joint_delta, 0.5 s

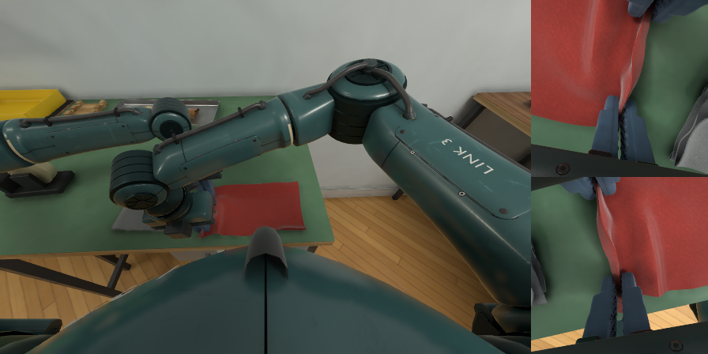R joints 95 -16 -101 94 87 -86 107, 294 142 835, 16 -9 -98, 6 -99 10, 7. L joints 83 46 -90 117 87 -84 -106, 385 145 834, -4 -9 -100, -6 99 -9, 5. Torso joints 307. Base. Head 0 50. Camera 105 0 1230, 64 0 -76, 0 -100 0

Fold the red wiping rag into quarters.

R518536528543508493512499 L524474515488533463515502 B500500500 E501500
